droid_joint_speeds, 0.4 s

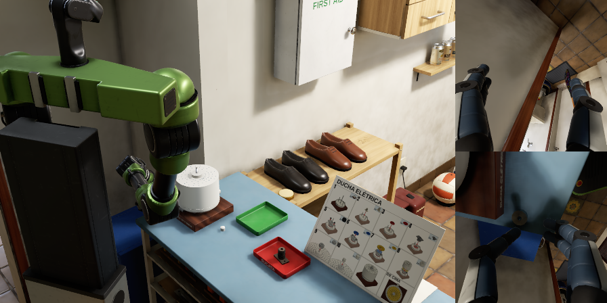R joints -45 21 68 -40 -68 -114, 525 125 915, 6 -3 -100, -97 21 -7, 36, tips 0 -25 145, 12 28 146, -12 27 146. L joints 41 36 77 -30 -114 -46, 532 686 1112, 33 34 -88, -94 6 -33, 126, tips 0 75 145, 12 -74 147, -12 -74 147. Torso joints 772. Base. Camera -994 -765 2129, 82 30 -49, 34 -94 -2

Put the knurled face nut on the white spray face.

[0.18, -0.04, 0.13, 0.51, 0.29, -0.85, 0.70, 0.000, -0.008, 0.002, 0.000, 0.000, 0.000, 0.000, 0.000, 0.000, 0.00, 0.00, 0.00, 0.00, 0.00, 0.00, 0.00, 0.000, 0.000, 0.000, 0.000, 0.000, 0.000, 0.000, 0.000, 0.000, 0.000, 0.000, 0.000, 0.000]
